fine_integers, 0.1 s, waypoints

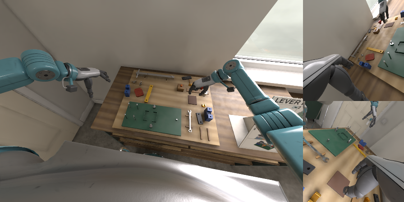R 551 -197 75, 0 0 -100, 0 100 0, 29, tips 15 16 125, 15 77 126, 6 44 75. L 410 320 198, 0 0 -100, -94 34 0, 96, tips 15 12 123, 21 -106 124, 4 -106 125. Base. Camera 130 12 588, 53 9 -85, 17 -99 0
55080,-19704,7541,35,-31396,-21,2923,1537,1616,12457,1526,7725,12561,591,4354,7458,40971,32011,19767,-17977,25738,14,9600,1522,1198,12310,2118,-10566,12424,411,-10620,12530,0,0,0

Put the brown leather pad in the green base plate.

54095,-19874,3740,-27,-31408,-3,2922,1526,1668,12457,1520,7744,12562,649,4419,7441,40977,32008,19846,-18084,25673,36,9600,1522,1198,12310,2118,-10566,12424,411,-10620,12530,-9,0,0
